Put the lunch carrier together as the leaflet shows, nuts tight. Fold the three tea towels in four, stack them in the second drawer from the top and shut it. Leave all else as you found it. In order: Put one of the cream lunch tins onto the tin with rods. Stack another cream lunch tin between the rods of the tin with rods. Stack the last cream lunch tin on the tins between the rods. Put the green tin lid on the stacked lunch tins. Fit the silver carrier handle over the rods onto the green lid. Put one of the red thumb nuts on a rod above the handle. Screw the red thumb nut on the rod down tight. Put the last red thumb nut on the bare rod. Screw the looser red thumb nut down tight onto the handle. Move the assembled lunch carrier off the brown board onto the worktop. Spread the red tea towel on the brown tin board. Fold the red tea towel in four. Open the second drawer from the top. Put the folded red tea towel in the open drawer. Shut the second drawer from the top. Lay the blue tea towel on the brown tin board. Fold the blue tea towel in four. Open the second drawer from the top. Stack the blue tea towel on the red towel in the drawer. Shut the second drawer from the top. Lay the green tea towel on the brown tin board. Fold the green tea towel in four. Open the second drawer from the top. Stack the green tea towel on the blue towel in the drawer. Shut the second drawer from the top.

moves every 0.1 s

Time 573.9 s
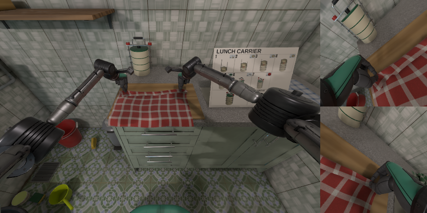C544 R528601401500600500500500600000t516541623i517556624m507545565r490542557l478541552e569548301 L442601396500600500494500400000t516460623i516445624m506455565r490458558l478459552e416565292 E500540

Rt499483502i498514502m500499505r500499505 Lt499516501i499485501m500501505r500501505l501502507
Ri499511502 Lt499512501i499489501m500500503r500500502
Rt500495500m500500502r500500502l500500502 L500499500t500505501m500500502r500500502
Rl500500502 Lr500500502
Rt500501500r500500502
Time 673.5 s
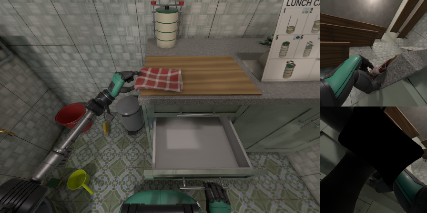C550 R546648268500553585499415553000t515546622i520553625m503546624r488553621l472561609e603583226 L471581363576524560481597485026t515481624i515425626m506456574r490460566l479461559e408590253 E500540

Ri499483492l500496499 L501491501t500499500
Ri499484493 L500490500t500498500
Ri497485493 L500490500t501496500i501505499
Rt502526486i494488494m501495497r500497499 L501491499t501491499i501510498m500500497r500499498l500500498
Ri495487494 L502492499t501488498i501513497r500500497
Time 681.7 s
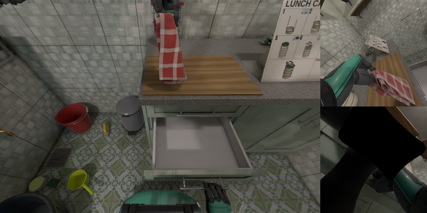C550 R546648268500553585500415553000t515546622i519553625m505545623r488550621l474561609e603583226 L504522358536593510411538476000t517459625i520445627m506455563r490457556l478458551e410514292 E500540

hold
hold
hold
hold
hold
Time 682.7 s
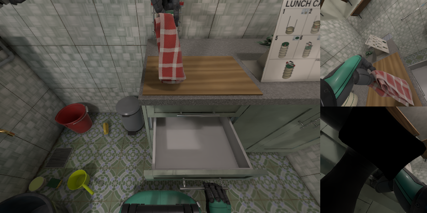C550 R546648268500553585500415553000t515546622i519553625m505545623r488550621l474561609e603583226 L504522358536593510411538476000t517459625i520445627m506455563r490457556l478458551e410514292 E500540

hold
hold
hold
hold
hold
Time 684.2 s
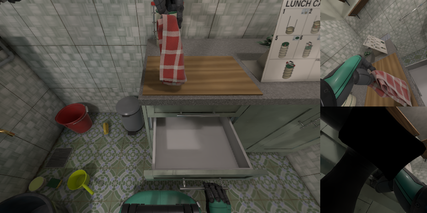C550 R546648268500553585500415553000t515546622i519553625m505545623r488550621l474561609e603583226 L507522353534593509409536478000t517459625i520445627m506455563r490457556l478458551e410513292 E500540

L515500470499503503500
L517500467499504503500
L518500466500504504500
L518501465500504504500
L518500465499504504500
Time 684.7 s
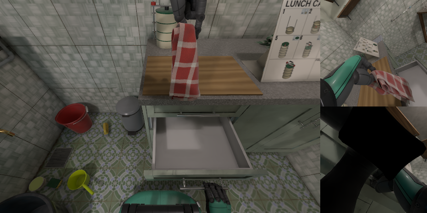C550 R546648268500553585500415553000t515546622i519553625m505545623r488550621l474561609e603583226 L516523335529596506406529483000t517459625i520445627m506455563r490457556l478458551e410509291 E500540

L518501465499504504500
L518501466499504504500
L519501466499503503500
L521504468499503503500
L522510472499504503500
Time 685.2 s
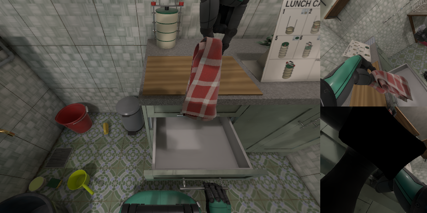C550 R546648268500553585500415553000t515546622i519553625m505545623r488550621l474561609e603583226 L528525318522597503403522489000t517459625i520445627m506455563r490457556l478458551e415503291 E500540

L524517478499503503500
L525522484500502502500e520491503
L525526491500502501500e521490502
L524528495500501501500e521494503
L523529497500500501500e523497504
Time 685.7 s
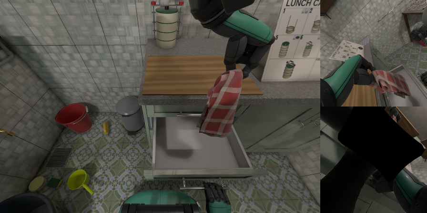C550 R546648268500553585500415553000t515546622i519553625m505545623r488550621l474561609e603583226 L541538312518598501402518493000t517459625i520445627m506455563r490457556l478458551e426499293 E500540

L523529498500501501500e524496503
L524529497e525498503
Rl500499500 L524529497e526502504
L524530497500500501500e527505504
L524529498500501501500e527506503
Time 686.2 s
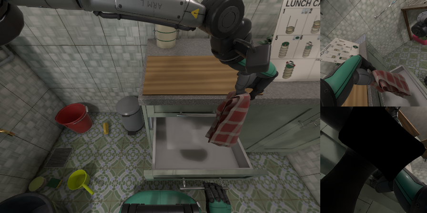C550 R546648268500553585500415553000t515546622i519553625m505545623r488550621l473561609e603583226 L555555311516599500402516494000t517459625i520445627m506455563r490457556l478458551e440500295 E500540

L524529497
L523529497500501501500
L523528497
L523529498501501501500
L521529497e523521502
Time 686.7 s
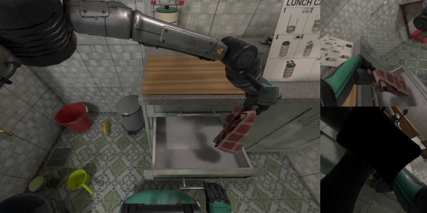C550 R546648268500553585500415553000t515546622i519553625m505545623r488550621l473561609e603583226 L567571310514599500401514496000t517459625i520445627m506455563r490457556l478458551e455506296 E500540

Rl501498500 L519529498
L515528498500500499500
L512529498
L511528499e512520500
L509529499501500499500e510524501
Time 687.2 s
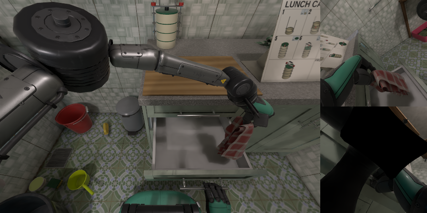C550 R546649268500553585500415553000t515546622i519553625m505545623r488550621l474561610e603583226 L575586310514599500401514496000t517459625i520445627m506455563r490457556l478458551e464518297 E500540

L507530499500500498500e507526501
L505529499e505526500
L505529499e504530499
L505529499501500498500e503534499
L502529499e499535498
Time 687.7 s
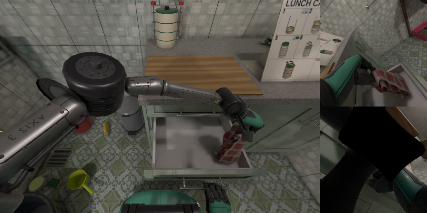C550 R546648268500553585500415553000t515546622i519553625m505545623r488550621l474561610e603583226 L578604309517599500401517497000t517459625i520445627m506455563r490457556l478458551e467534297 E500540

L498527500500500498500e495533498
Rl500498499 L491522500500500497500e488528499
L486517500500500497500e481523501
L482514500501500497500e478521501
L481514499500500497500e476522500
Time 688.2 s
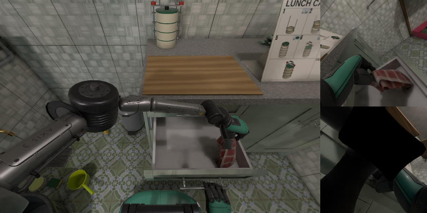C550 R546648268500553585500415553000t515546622i519553625m505545623r488550621l473561609e603583226 L572615309521598501402521497000t517459625i520445627m506455563r490457556l478458551e460549296 E500540

Rl501499500 L482512499500500497500e476521499
L482512499500500497500e477522497
L482512500500500497500e477522495
L481512500500500497500e478522493
Rl500499500 L481513500500500497500e478522491
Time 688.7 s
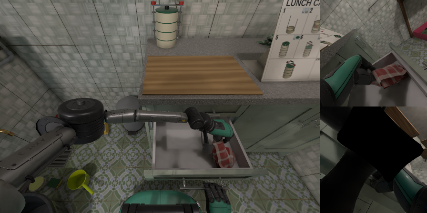C550 R546648268500553585500415553000t515546622i519553625m505545623r488550621l474561609e603583226 L562622309526597501403526497000t517459625i520445627m506455563r490457556l478458551e448561294 E500540

L482513500500500497500
L482514500500500497500
Rl500498499 L482514499500500497500
L483514499500500497500
L484513499500500498500
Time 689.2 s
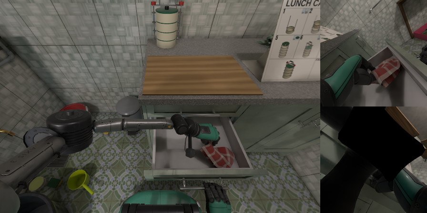C550 R546648268500553585500415553000t515546622i519553625m505545623r488550621l473561609e603583226 L553630309531595501405531497000t517459625i520445627m506455563r490457556l478458551e438568291 E500540

L484513500500500498500
Rl501499500 L484513500500500498500
L485514500
L485514500500500499500
Rl500499500 L485514500500500498500
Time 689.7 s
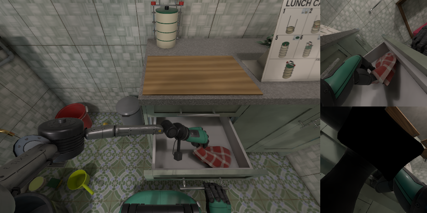C550 R546648268500553585500415553000t515546622i519553625m505545623r488550621l474561609e603583226 L545637309533594501406533497000t517459625i520445627m506455563r490457556l478458551e431572287 E500540

L485513500500500498500
L486513500500500498500
Rl500498500 L486514500500500498500
L487512499500500498500
L488510499
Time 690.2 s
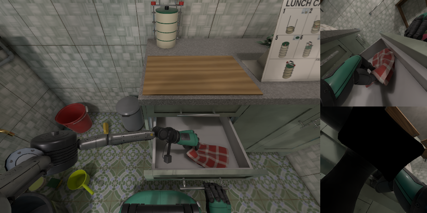C550 R546648268500553585500415553000t515546622i519553625m505545623r488550621l473561610e603583226 L537645309537593501407537497000t517459625i520445627m506455563r490457556l478458551e426578281 E500540

Rl501497499 L492507500500500499500
L495504501
hold
Rl500498500
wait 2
Rl501497499 L499500500
L497501500500500501500
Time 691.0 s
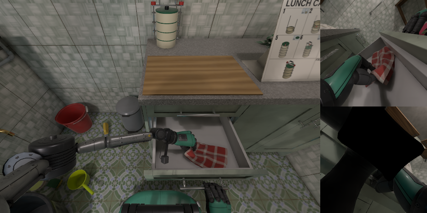C550 R546648268500553585500415553000t515546622i519553625m505545623r488550621l473560610e603583226 L535647309537593501407537497000t517459625i520445627m506455563r490457556l478458551e424580279 E500540

L494502501500500502500
Rl500498499 L492502502500500502500
L489504502500500503500
L487504503500500503500
Rl501499500 L486505503500500504500
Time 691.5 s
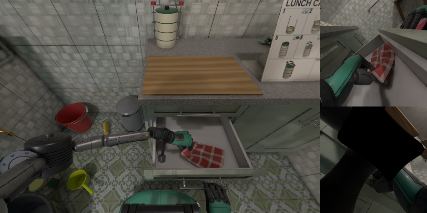C550 R546648268499553585500415553000t515546622i519553625m505545623r488550621l473561609e603583226 L530649310533594501406533496000t517459625i520445627m506455563r490457556l478458551e422578279 E500540

L487505503500500504500
L487505502500500504500
L487506501500500504500
L488506500500500504500
L490505500500500503500
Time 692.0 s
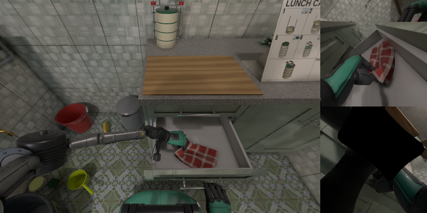C550 R546648268500553585500415553000t515546622i519553625m505545623r488550621l473561609e603583226 L524651312527596501404527496000t516459625i520445627m506455563r490457556l478458551e419576281 E500540

L492505500500501503500
L494505500
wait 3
Rl500498499
hold
hold
Rm500494496l500499500
hold
hold
Rm500495497
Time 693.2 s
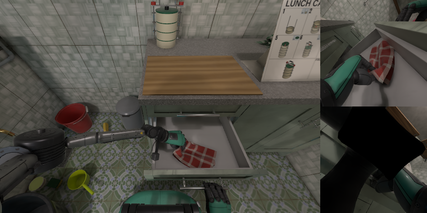C550 R546648268500553585500415553000t515546622i519553625m505545623r488550621l473561609e603583227 L522652312525597501403525497000t516458625i520444627m506455563r490457556l478458551e418575281 E500540

Rl501498500 L497505499500499501500
L497504500500498501500
L497503500500497501500
Rl500498499 L498501500500495502500
L498499501500492502500
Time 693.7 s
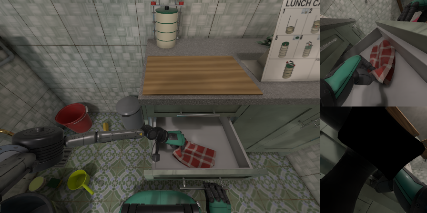C550 R546648268500553585500415553000t515546622i519553625m505545623r488550621l473561610e603583226 L521651312524597502403524493000t516458625i520444627m506455563r490457556l478458551e418573282 E500540

L499496501500490501500
L501495501500490501500
L502496501500489501500e495517484
L501497502500489500500e496529472
Rl501499500 L500498503500489500500
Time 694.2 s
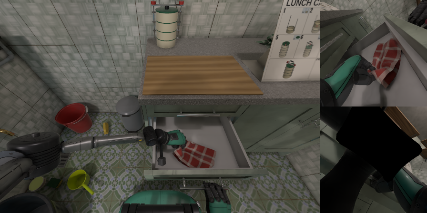C550 R546648268499553585500415553000t515546622i519553625m505545623r488550621l473561609e603583226 L521650313521598505406522474000t515458625i520444627m506455563r490457556l478458551e415578277 E500540

L500498504501489500500
L500498504501488500500
L499499504501488501500
L500499503500489501500
L500499503500490500500
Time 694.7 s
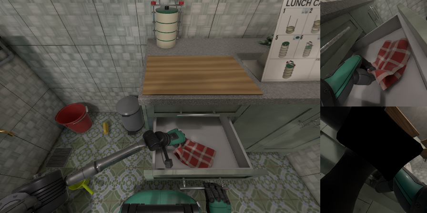C550 R546648268500553585500415553000t516546622i519553625m505545623r488550621l474561609e603583226 L521650314519598509412521457000t515458625i520444627m506455563r490457556l478458551e421594256 E500540

L500499502501491500500
L500500501501492501500
L500500501500495500500e514508480
L500499501500497500500e508504489
Le503502495
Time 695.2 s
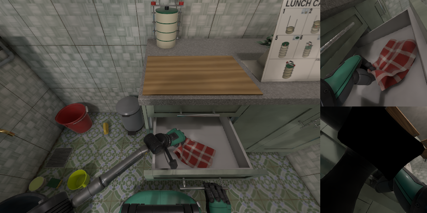C550 R546648268500553585500415553000t516546622i519553625m505545623r488550621l474561609e603583226 L521650315517598511419521445000t515458625i520444627m506455563r490457556l478458551e428600244 E500540

L499500500
hold
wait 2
Rm499496497
L500499500500501500500
Rm500495497 L499499500500502500500e500500500
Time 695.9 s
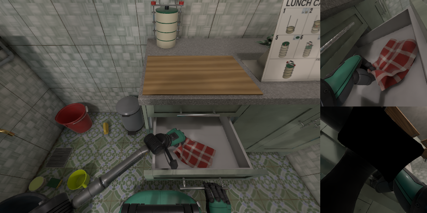C550 R546648268500553585500415553000t514546622i519553625m504545623r488550621l473561609e603583226 L521650315517598511419520445000t515458625i520444627m506455563r490457556l478458551e428600244 E500540

Rm501492495 L498500500500505500500e500500500
L497500499500508501500e500499502
Rm500494496 L497499500500511501500e499498506
Rm500496497 L496498500500513501500
L495499499500515501500
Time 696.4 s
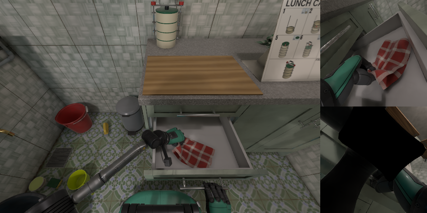C550 R546648268500553585500415553000t515546622i519553625m505545623r488550621l473561609e603583226 L520650315517598508411519459000t515458625i520444627m506455563r490457556l478458551e427599247 E500540

Rm500494497 L495500499500515501500
Rm500495497 L496500499500515500500
Rm501494497 L496499499500515501500
Rm502491494 L496499499499515501500
Rm500495497 L495500500499515501500
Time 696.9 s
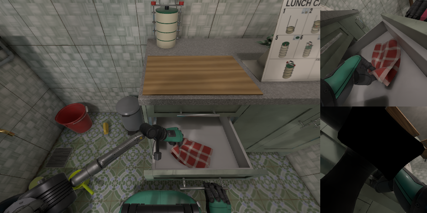C550 R546648268500553585500415553000t516546622i519553625m506545623r488550621l474561609e603583226 L517650315517599503403517485000t515458625i520444627m506455563r490457556l478458551e424595256 E500540

Ri500482492r500498499l497498500 L495500500500514501500
Ri500482491l500498499 L496499499500513501500
Rt502526486r501498499l502498499 L497499499500510501500
Ri496483492l503497499 L498499500499507500500
Rt502526486i495484492l502499500 L499499500499504500500
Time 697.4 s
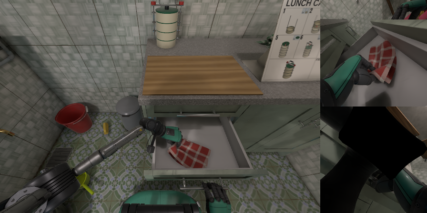C550 R546648268500553585500415553000t515546622i524551624m504544623r488550620l474560609e603583226 L515649314516599499401516506000t515458625i520444627m506455563r490457556l478458551e425593262 E500540

Rr500499500
Rl501499500
hold
Rt503526486i497483491m501495497l500499499
Rr500498499
Lt501484494i499519492m500500501
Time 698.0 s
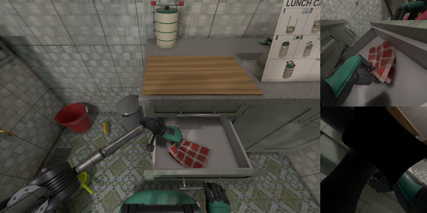C550 R546648268500553585500415553000t514546622i520552625m503544623r488550621l473561609e603583226 L515649314516599498401516507000t515458625i520444627m506455563r490457556l478458551e426593262 E500540

Rt505526486i499483492l499500500 Lt501494497i498511496m500501505r500501502l501501503
Lt500506499i497499498m500502508r500502507l501503505
Rt503526486m502494496 Lt502510500i498494499m500500507r501503507l501502507
Ri497482491l501499500 L500500499501500500500t502510500i498492499m500500506r500501507
Lm500500502l500500504
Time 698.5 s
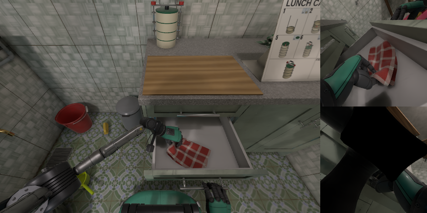C550 R546648268500553585500415553000t514547622i522551625m503544622r488550621l473561609e603583226 L515650314516599499401516507006t515468624i516439625m506456572r490460564l479460558e426593262 E500540

Lt500503500i499497500m500500502r500500502l500500502
Lm500500502r500500502
Rm502493496 L499499500t500503500i500496500r500500501
L499498500
L500497500t500504500i500496500
L500497500t500504500i499496500
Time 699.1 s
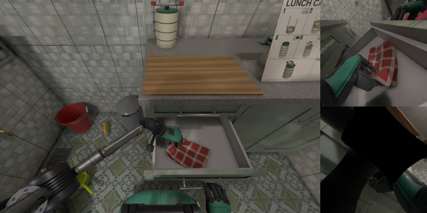C550 R546648268500553585500415553000t514547622i521552625m504544622r488550621l473561609e603583226 L515649314516599499401516507012t515472624i515434625m506456574r490460566l479460559e425593262 E500540

L500496499
Rl500499500 L500495499i500498500
L500492500
L500486500
Rl500498500 L499481499
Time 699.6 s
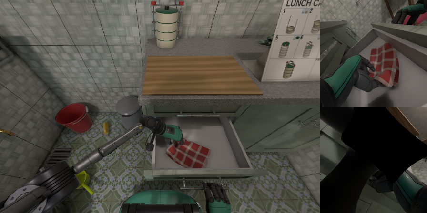C550 R546648268500553585500415553000t514547622i521552625m504544622r488550621l473561609e603583226 L515645315516599499401516507017t515475624i515431625m506456574r490460566l479460559e424592263 E500540

L497477499
L495475498t500503500i499498500
Rl501497499 L492474497499499500500
L490475496499498500500t500502500i500498500
L488477496500498500500
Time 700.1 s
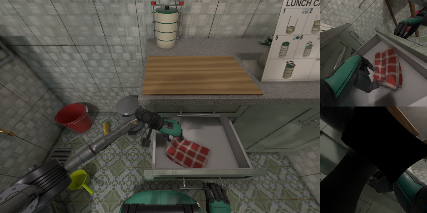C550 R546648268500553585500415553000t514546622i521552625m504544622r488550621l473560609e603583226 L512632314516599499401516505020t515478624i515429625m506456574r490460566l479460559e419590263 E500540

Rl500498500 L487478495500498500500
L486478495500497500500
Rt502527485m501492495 L487479496
Rl501497499 L488482497500498501500
Rm501493496 L491485498
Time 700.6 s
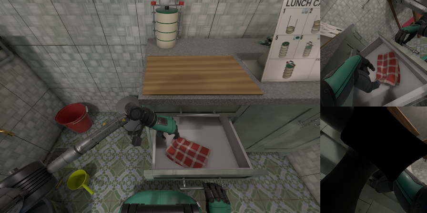C550 R546648268500553585500415553000t515546622i521552625m505544623r488550621l473560610e603583226 L506621312515599500401515501020t515478624i515429625m506456574r490460566l479460559e411588261 E500540

Rt504526486m500495497l500497499 L494490498
Rl500498500 L497494499
Rm500494496
Rt503526486m501493496l501498499 L500499499
Rt504526486m500494497l501497499 L500500499
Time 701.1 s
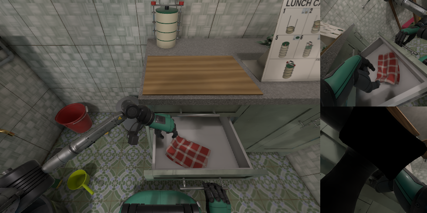C550 R546648268500553585500415553000t516546622i522552625m506544623r488550621l473560610e603583226 L504618311515599500401515500020t515478624i515429625m506456574r490460566l479460559e410587261 E500540

Rm499497499
Rt503526486m500494497l501498500 L500501500500499499500i500501500
Rm501494496 L503503501501498499500
Rt504526486m500495497l500498499 L507508503502497499500t501499500
Ri498481490m499497498 L513515505504495498500t501494499i500504499m500501499r500500499l500500499
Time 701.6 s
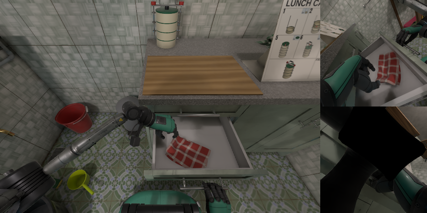C550 R546648268500553585500415553000t515546622i521552625m504544623r488550621l473560610e603583226 L506620312516599502401516498020t515478624i515430625m506456574r490460566l479460559e411588261 E500540

Rt503526486m501493495l501498499 L518521507506493497500t500498500i499501500m500501500r500499500l500501500
Rt504526486m500495497l501498500 L522525508507491496500t500496500i500504500r500500501
Rm500494496 L523527510508490496500t500497501r500500501
Ri499482491l500498500 L524528509508490496500i500504500
L521525508508491496500t500496500i500504500
